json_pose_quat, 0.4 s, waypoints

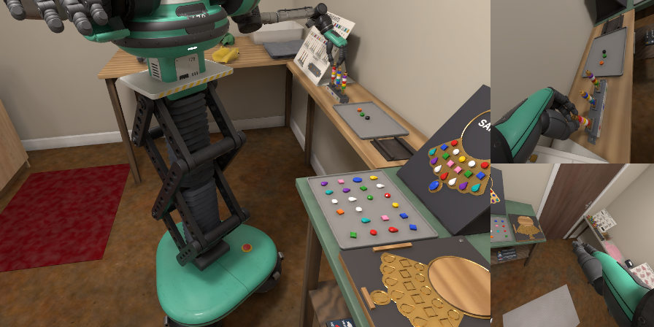R 342 -377 1263, 0 0 -100, 100 0 0, 30, tips 55 104 74, 27 143 97, 5 153 102, -18 145 97, -40 123 85. L 59 726 918, 0 0 -100, -99 -11 0, 4, tips 15 -38 124, 21 -61 126, 4 -52 125, -13 -51 122, -28 -54 109. Base. Camera 799 -507 1334, -62 57 -55, 70 72 -4
{"right": {"position": [0.342, -0.377, 1.263], "rotation": [0.002, -0.707, -0.707, -0.001], "gripper": 0.030, "thumb": [0.055, 0.104, 0.074], "index": [0.027, 0.143, 0.097], "middle": [0.005, 0.153, 0.102], "ring": [-0.018, 0.145, 0.097], "little": [-0.040, 0.123, 0.085]}, "left": {"position": [0.059, 0.726, 0.918], "rotation": [0.000, 0.746, -0.666, -0.001], "gripper": 0.004, "thumb": [0.015, -0.038, 0.124], "index": [0.021, -0.061, 0.126], "middle": [0.004, -0.052, 0.125], "ring": [-0.013, -0.051, 0.122], "little": [-0.028, -0.054, 0.109]}, "base": [0.000, 0.000, 0.000]}

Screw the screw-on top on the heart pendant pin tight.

{"right": {"gripper": 0.029, "middle": [0.005, 0.153, 0.101], "ring": [-0.018, 0.144, 0.098]}, "left": {"position": [0.060, 0.727, 0.919], "rotation": [-0.001, 0.571, -0.821, 0.001], "gripper": 0.000, "thumb": [0.016, -0.047, 0.121], "index": [0.020, -0.052, 0.123], "middle": [0.004, -0.051, 0.124], "little": [-0.027, -0.053, 0.109]}}
